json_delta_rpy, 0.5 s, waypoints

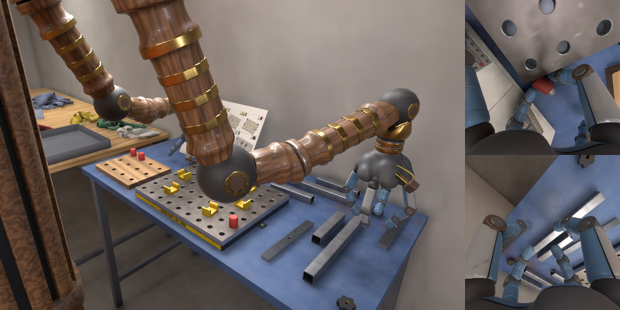R 574 -488 1005, 0 0 -100, 0 100 0, 59, tips 0 -40 179, 39 0 179, 0 40 179, -40 0 179. L 679 303 869, -1 0 -100, -95 -31 1, 38, tips 0 29 179, 146 0 157, 0 -29 179, -146 0 158. Base. Camera -163 -663 1454, 69 61 -39, 67 -74 1

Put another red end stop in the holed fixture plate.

{"right": {"position": {"x": -0.3, "y": 0.0, "z": 0.2}, "rotation": {"roll": 0.0, "pitch": -0.1, "yaw": 0.0}, "grip": 0.31, "thumb": {"thumb_x": 0.0, "thumb_y": -0.1, "thumb_z": 0.0}, "index": {"index_x": 0.2, "index_y": 0.0, "index_z": 0.2}, "middle": {"middle_x": 0.0, "middle_y": 0.5, "middle_z": 0.3}, "ring": {"ring_x": -0.5, "ring_y": 0.0, "ring_z": 0.3}}, "left": {"position": {"x": 0.0, "y": 0.1, "z": 0.4}, "rotation": {"roll": 0.0, "pitch": -0.1, "yaw": 0.0}, "grip": 0.15, "thumb": {"thumb_x": 0.0, "thumb_y": -5.0, "thumb_z": 0.0}, "index": {"index_x": 0.1, "index_y": 0.0, "index_z": -0.1}, "middle": {"middle_x": 0.0, "middle_y": 4.0, "middle_z": 0.0}, "ring": {"ring_x": -0.3, "ring_y": 0.0, "ring_z": -0.2}}}
